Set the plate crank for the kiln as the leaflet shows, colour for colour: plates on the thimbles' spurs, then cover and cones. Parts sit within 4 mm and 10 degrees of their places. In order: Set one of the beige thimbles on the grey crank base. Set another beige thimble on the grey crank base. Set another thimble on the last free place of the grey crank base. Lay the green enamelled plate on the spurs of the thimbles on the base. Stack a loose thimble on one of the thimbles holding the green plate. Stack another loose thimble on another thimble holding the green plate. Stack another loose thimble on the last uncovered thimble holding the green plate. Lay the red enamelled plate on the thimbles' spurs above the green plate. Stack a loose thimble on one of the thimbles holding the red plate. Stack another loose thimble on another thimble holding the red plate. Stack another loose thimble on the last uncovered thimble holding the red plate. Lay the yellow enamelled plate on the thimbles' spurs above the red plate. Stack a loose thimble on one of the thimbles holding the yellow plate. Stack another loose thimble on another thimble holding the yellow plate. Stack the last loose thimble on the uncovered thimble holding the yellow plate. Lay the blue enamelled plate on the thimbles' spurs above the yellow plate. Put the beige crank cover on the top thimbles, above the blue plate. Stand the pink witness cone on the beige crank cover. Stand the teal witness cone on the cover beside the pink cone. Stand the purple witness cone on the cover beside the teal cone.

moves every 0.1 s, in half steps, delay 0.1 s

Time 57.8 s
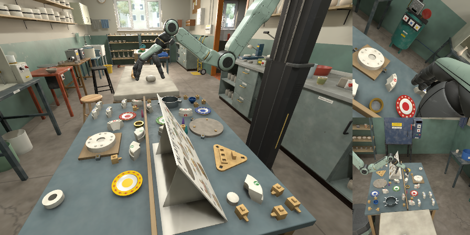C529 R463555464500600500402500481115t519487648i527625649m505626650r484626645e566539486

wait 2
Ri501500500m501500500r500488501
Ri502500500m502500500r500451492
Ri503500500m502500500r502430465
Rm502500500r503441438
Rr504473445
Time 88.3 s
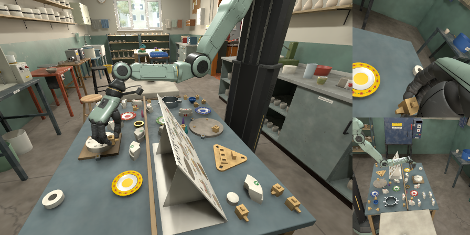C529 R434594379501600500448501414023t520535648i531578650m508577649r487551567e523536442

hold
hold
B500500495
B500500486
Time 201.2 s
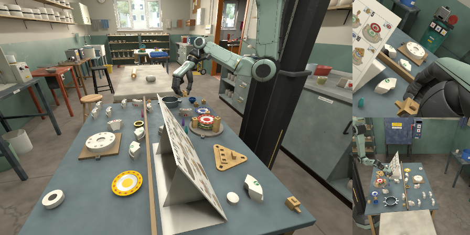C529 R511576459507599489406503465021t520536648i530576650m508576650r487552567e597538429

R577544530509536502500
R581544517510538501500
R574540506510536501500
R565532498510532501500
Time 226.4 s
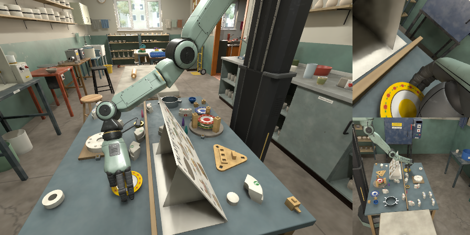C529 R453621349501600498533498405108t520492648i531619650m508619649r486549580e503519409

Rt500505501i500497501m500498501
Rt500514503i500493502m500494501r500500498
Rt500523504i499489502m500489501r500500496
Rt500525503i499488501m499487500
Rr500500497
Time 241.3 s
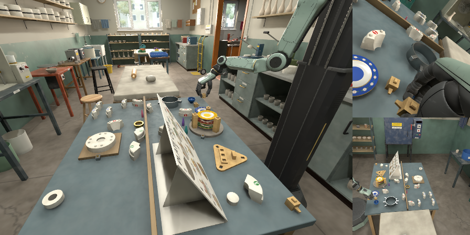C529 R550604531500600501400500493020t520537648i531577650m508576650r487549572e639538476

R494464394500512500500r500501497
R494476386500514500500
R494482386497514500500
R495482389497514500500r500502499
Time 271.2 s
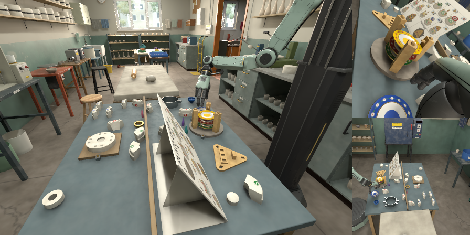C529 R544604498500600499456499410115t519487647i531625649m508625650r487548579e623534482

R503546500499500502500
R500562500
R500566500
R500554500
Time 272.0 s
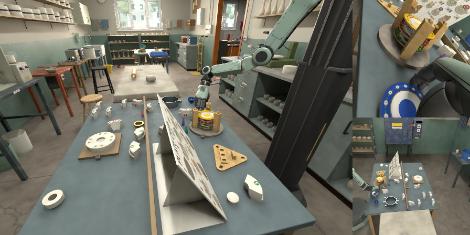C529 R544621498499600498456498410115t519487647i531625649m508626650r487548579e619532485

hold
Rt500508501i500497501m500496500
Rt500505501i500495501m500495500
Rt500507501
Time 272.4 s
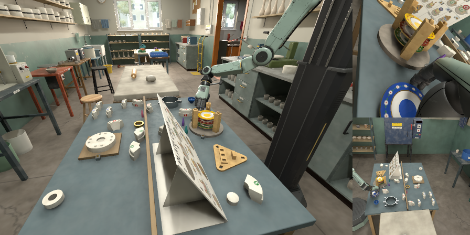C529 R544621498498600498456497410115t519487648i531625649m508626650r487548579e619532485

Rt500508501i500496500m500494501
Ri500497500m500494501
R501504498t500508501i500496500
Rt500502501i500501500m500495500
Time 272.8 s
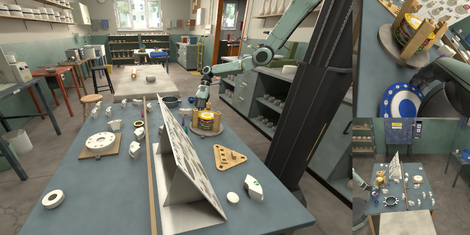C529 R544621498498600498456498410108t519493648i531618650m508622650r487548579e619532485

Rm500495500
Rm500494500
Rm500494500
Rt500506501i500498500m500497500
Rt501515502i500494501m500494501r500500497
Rt501524503i499490502m500490501r500500496
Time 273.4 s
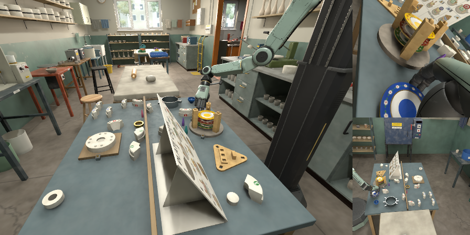C529 R544621498499600499456498410107t519493648i531619650m508619649r487548579e619532484

Rt501525503i499490502m500488501
Rt501525502i499490502m500488501r500500497
Rr500500497
Rr500500497
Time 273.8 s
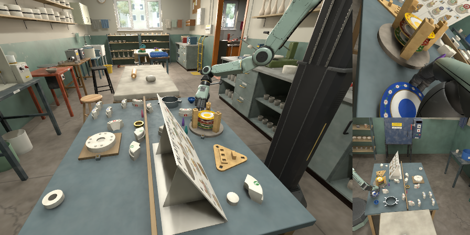C529 R544621499499600499456498410104t519495649i531618651m508618650r487548575e619532484

Rr500501497
Rm500488500r500501497
R501492498
R501468498t500523502r500501497
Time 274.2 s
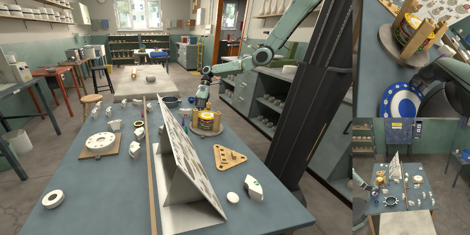C529 R544621499499600499456498410103t519495649i531618651m508618650r487549571e619532484

R498438496
R499416487500502500500
R501406478i499489502r500502499
R500402460498504499500
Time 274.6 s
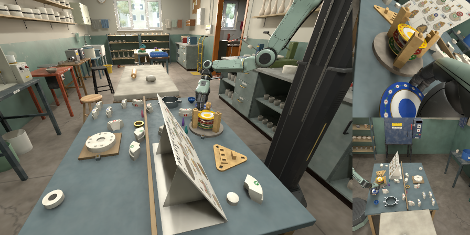C529 R544609497499600499456498410103t519496649i531618651m508618650r487550568e624534481

R495404442497508498500
R495412422498510496500
R496424408500512497500
R497448393498514499500
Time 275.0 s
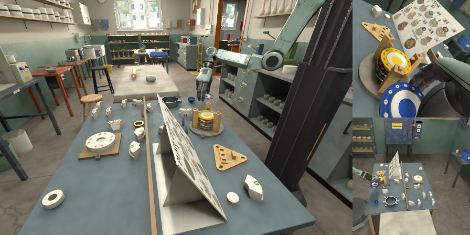C529 R543588485500600499451498413103t519496649i531618651m508618650r487552568e629537474

R497474383497516500500
R495496382499518502500
R496508388499516502500
R498512412497512500500
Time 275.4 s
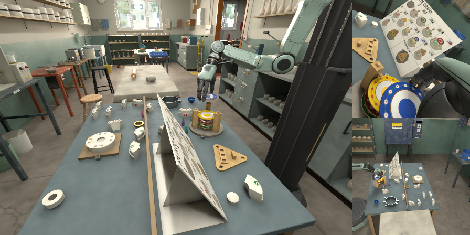C529 R542581460500600499441499420103t519496649i531618651m508618650r487552568e638539466

R499510440497508500500
R500506470499504502500
R499502492499502502500
hold
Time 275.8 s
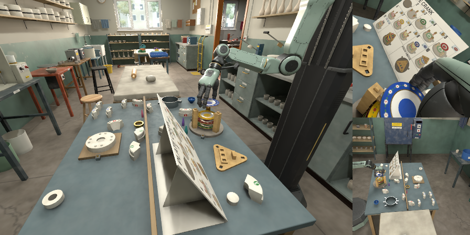C529 R541583446500600499435499424103t519496649i531618651m508618650r487552568e642540463

hold
hold
hold
hold
R500520503502500501500
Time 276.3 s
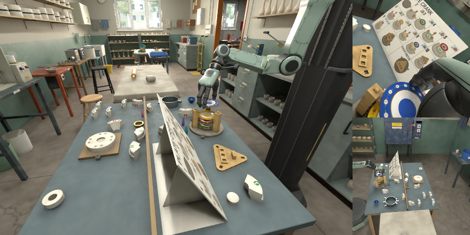C529 R541583446499600498435498424103t519496649i531618651m508618650r487552568e642540463

R501542506
R502542504502500501500
R502532501
R501526498
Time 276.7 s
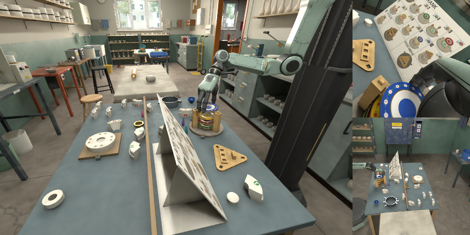C529 R541591447499600499435499424103t519496649i531618651m508618650r487552568e643540463

R501522498
R500512500
hold
hold
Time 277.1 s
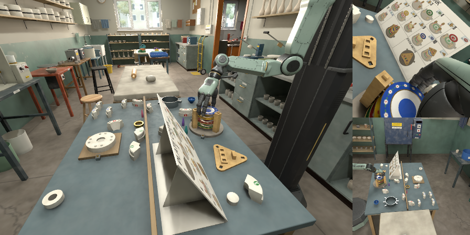C529 R541595447498600500435499424103t519496649i531618651m508618650r487552568e643540463

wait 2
R500500500t500511501i500494501m500494500
Rt499500500i500499500m500499500
Rt500499500i500501500m500501500
hold
Rt500501501i500501500m500501500
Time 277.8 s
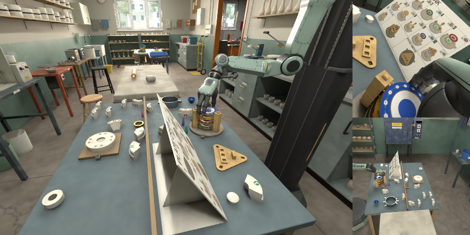C529 R541595447498600500435499424107t519493648i531619650m508619650r487552568e643540463

Rt500500501m500501500
Rt500496499i500503499m500506500r500500501
R500498500t501494498i500504499m500506500r500498505
R500484500i500504499r500499506
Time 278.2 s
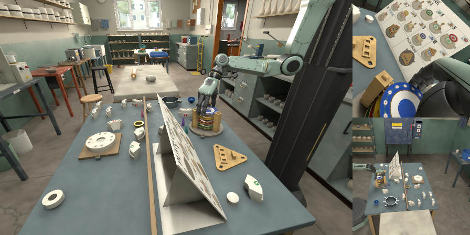C529 R541595447498600500435499424113t519490648i531621650m508623650r487552568e643540463

R500468500t500498500i500503500r500499506
R500452500r500499506
R500442500r500498505
R500450500r500498504
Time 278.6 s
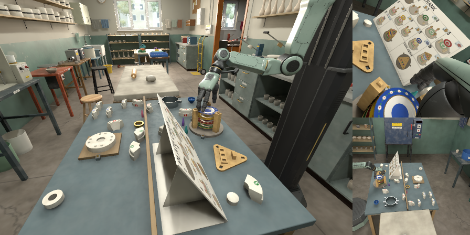C529 R541586447498600500435498424115t519487648i531624650m508626650r487550577e643540463

R500464500
R500482500
hold
hold
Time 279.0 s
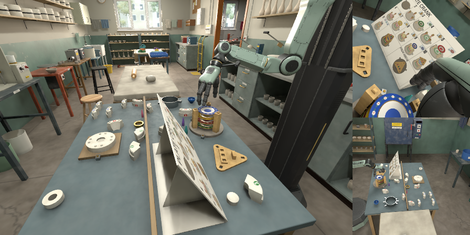C529 R541580447498600500435499424115t519487648i531623650m508626650r487548579e642540463

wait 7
R503502490500488500500t500505501i500499500m500498500
R504506478500476500500t500509501i500496500m500495500
R507510468501462498500t500511501i500493500m500491500
R508512459503450500500t500511500i500493499m500490500
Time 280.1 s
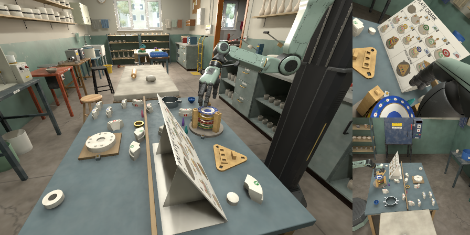C529 R542580444498600500442499418109t519492649i531618651m508624650r487548579e640539463

R509512454503446500500t500511500i500495498m500489500
R509512454503444500500t500511500i500495499m500489500
R509512457503444500500t500511500i500493499m500489500
R509512457502444501500t500511500i500491500m500490500
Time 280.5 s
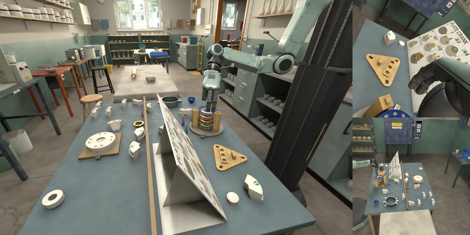C529 R544583435498600502480501402085t519506649i531610650m508610650r487548579e631538463

R510514460502444501500t500510500i500490500m500490500
R510514460502444501500t500509500i500489500m500489500
R514516453502444501500t500508500i500489500m500489500
R519520447502444501500t500508500i500489500m500489500
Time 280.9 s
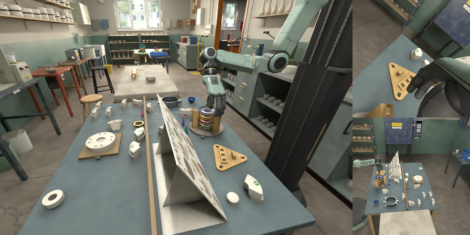C529 R546587425496600503524503403059t519519649i531598650m508597650r487548579e621535459

R521522441502444501500t500509500i500489500m500489500
R523524438502444501500t500509500i500489500m500489500
R525526432502444501500t500508500i500493500m500495500
R527528430503444502500t500503500i500495500m500496500
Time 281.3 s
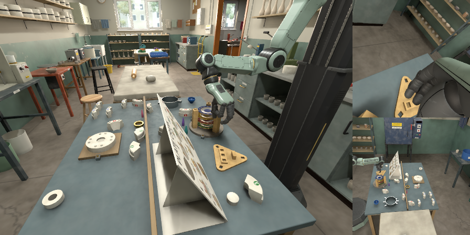C529 R550592412494600502563506423034t519529649i531584650m508582650r487548579e614532452

R528530429503444502500t500500499i500499500m500499500
R530530425504444501500t501505498i500496499m500496499r500500499
R530530425503446502500t500501500i500499500m500499500r500500501
R529528430503450502500t500502500i500499500m500499500r500500501
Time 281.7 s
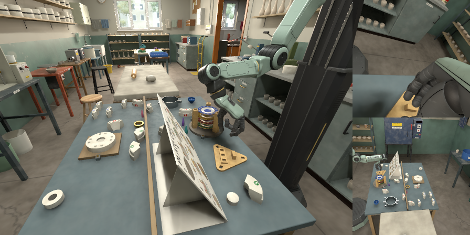C529 R556598396492600502590508458026t520533648i531579650m508578650r487548579e607527440

R525522446502460501500t500507499i499496499m500496499r500501498
R516514462499474502500t500499500i500499500m500500501r500501500
R509506482499486502500t500501500i500499500m500499500r500499500
R502500497500496500500t500496501i501502501m500502501r500499501
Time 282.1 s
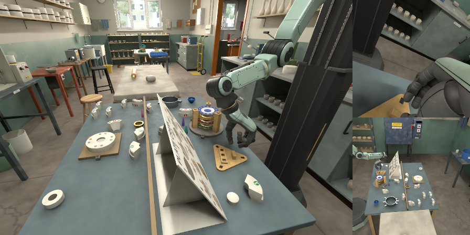C529 R561604383490599501599510487018t520538647i530576649m508575649r487549578e604522429

Rt500498501
hold
hold
R500520500
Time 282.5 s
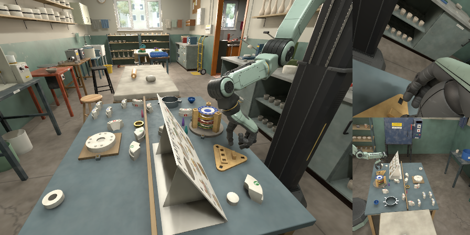C529 R561604383490599501599510489023t519535649i531577650m508577650r487548579e604521428

R501540498
R500550500
R500552500
R500542500
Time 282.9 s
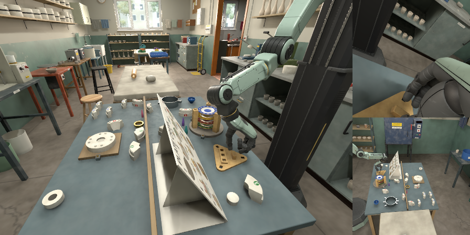C529 R562611383490599501599510489024t519534649i531578650m508577650r487548579e601519426

R500528500
R500514500
hold
hold
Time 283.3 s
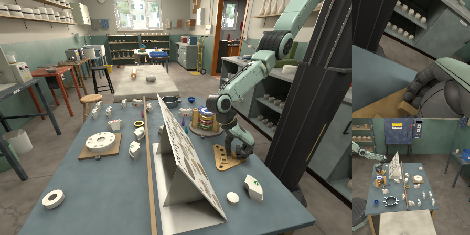C529 R562618383490599501599510489024t519534649i531577650m508577650r487548579e597514423

Rt500502500i500498500m500498500
Rt500506500i500495500m500495500
Ri500495500m500494500
Rt500505500i500494500m500494500
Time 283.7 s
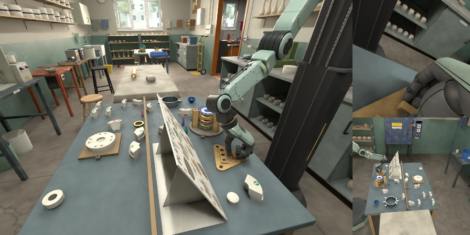C529 R562618383490599501599510489017t519538649i531574650m508574650r487548579e597514423

Rt500505500i500494500m500494500
Rt500499500i500494500m500499500
Rt501506498i499497499m500496498
Rt502520493i498492496m500491495r500501497
Rt504532487i497487494m499486493r500500496
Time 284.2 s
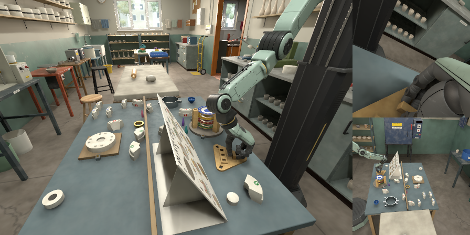C529 R562618383490599501599510489011t519539649i531569651m508570650r487548579e597514423

Rt504534485i497485493m499485492
R500496500t504533486i497485494r500500497
R500478500m499484492r500500497
R500458500r500500497
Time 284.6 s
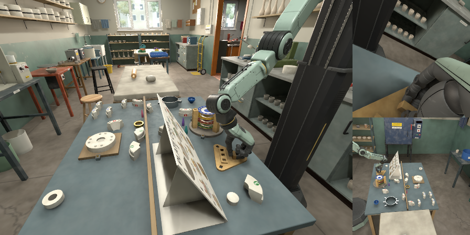C529 R562618383490599501599510489008t520542648i531569650m509569649r487548575e597514423

R500442500r500501497
R502430501r500501497
R502434501
R500448500r500501497
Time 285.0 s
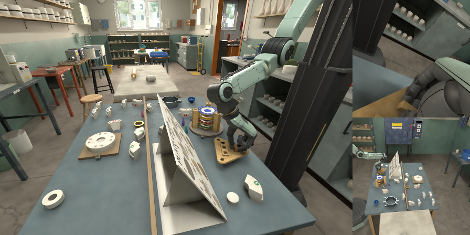C529 R562606383490599501599510489008t520542648i531569650m510569649r487549571e604521428

R500466500
hold
R500498500r500502499
hold
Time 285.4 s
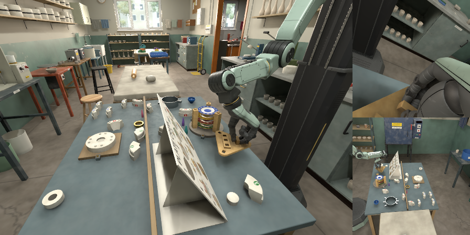C529 R562598383490599501599510489008t520542648i531569650m510569649r487550568e606523429

hold
hold
R487486511500512500500
R472474521500526500500
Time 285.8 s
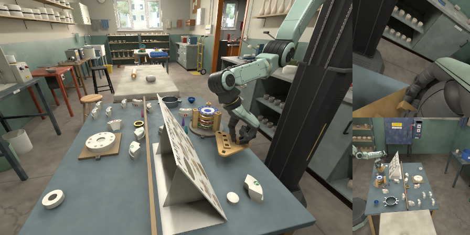C529 R561598383490599501599510488008t520542648i531569650m510569649r487552568e605523429

R458460534500540500500
R445450544500552500500
R440446548498556499500
R440446548500558497500
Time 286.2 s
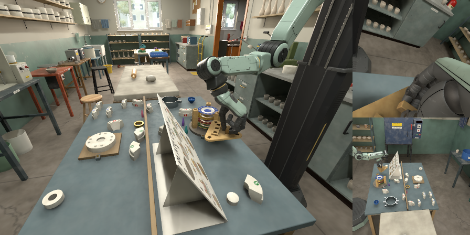C529 R551589391491600504589509456008t520542648i531569650m510569649r487552568e603524436

R442446549500558497500
R443448547500558500500
R446450547500558500500
R448450546498558499500
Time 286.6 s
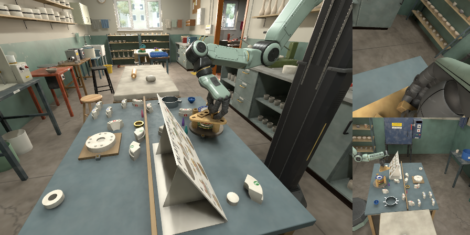C529 R538577402496600506560508421008t520542648i531569650m510569649r487552568e600524445

R450452548500558500500
R454454546500558500500
R459458542500558500500
R468462541502556501500
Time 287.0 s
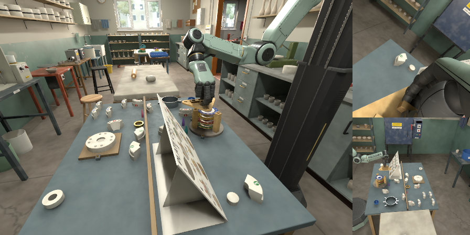C529 R528567413500600506519506402008t520542648i531569650m510569649r487552568e599525452

R480472535502550501500
R493484527502542501500
R505490526503544500500
R512492531503550500500
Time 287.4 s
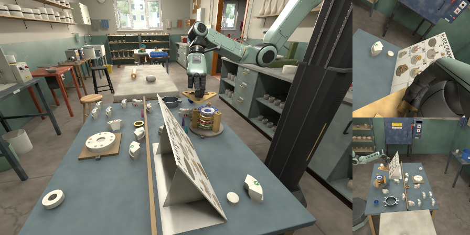C529 R524562420502600506482507402008t520542648i531569650m510569649r487552568e604528456

R514494535503554502500
R516492539503556500500
R516492542503558500500
R515492543503558500500
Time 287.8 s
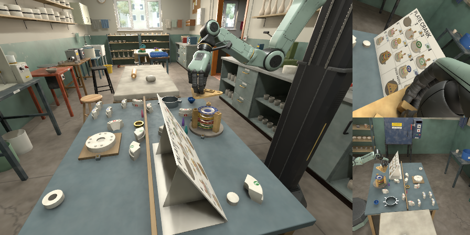C529 R528560429505600506443508419008t520542648i531569650m510569649r487552568e615533459

R516494542503558500500
R516492542503558500500
R515492543501556498500
R514492542501554498500
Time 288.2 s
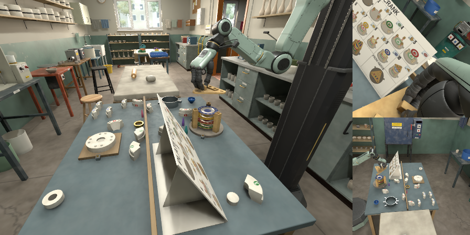C529 R531559438508600504413509452008t520542648i531569650m510569649r487552568e627537460

R511494533503542500500
R509496522503528500500
R504498511501514498500
R502500501501504498500
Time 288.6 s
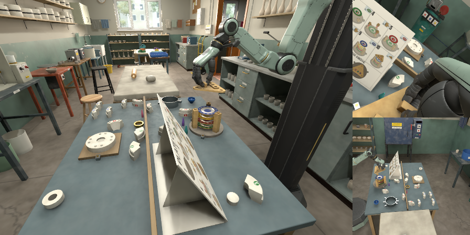C529 R534558445509600502403509479008t520542648i531569650m510569649r487552568e633538461

hold
R500498500
hold
hold
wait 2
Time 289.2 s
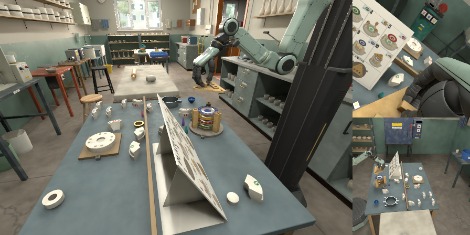C529 R534558445509600502403509479008t520542648i531569650m510569649r487552568e633538460

R502498501
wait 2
Ri498486495m497484492
R500502500
R500516500e496516499
R500532500e496534499
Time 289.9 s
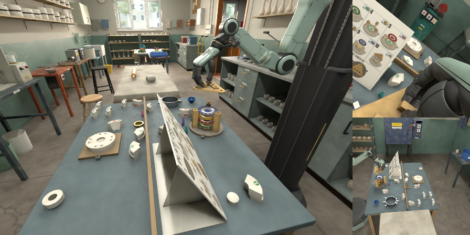C529 R534558445509600502403509479008t520542648i531569650m508569650r487552568e633538461

R500544500e498542499
R500548500e503542500
R501546498e502542501
R501538498e497540500
